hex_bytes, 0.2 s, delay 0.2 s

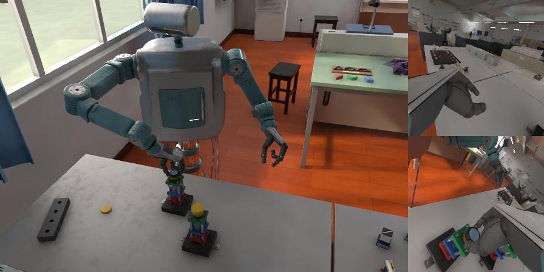R -142 797 957, -1 100 0, 100 1 -1, 18, tips 15 23 124, 16 67 125, 7 45 63. L 217 751 953, -44 62 -65, -83 0 56, 11, tips 15 -28 124, 15 -66 125, 6 -44 74. Base. Camera 1770, -2 55 84, 100 4 0

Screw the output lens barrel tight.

8127F6807800800B4FFA8800800800800800800800800800800800800800800800E04800800800800800800800800800800800800
